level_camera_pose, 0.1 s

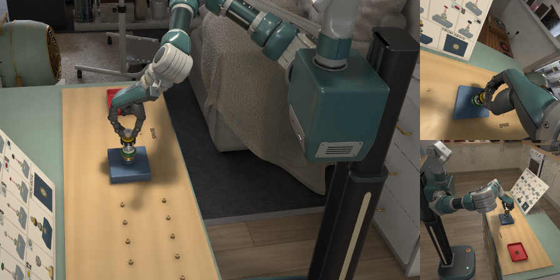R -150 765 1097, 0 100 0, -98 0 19, 16, tips 15 30 124, 24 60 125, 7 62 125, -10 43 56, -22 42 51. Base. Camera 894, 4 58 81, 100 -7 0
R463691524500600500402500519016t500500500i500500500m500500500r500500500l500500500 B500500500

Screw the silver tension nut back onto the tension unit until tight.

R463692524500600500423500564001t500514496i499496499m499490496l500499501
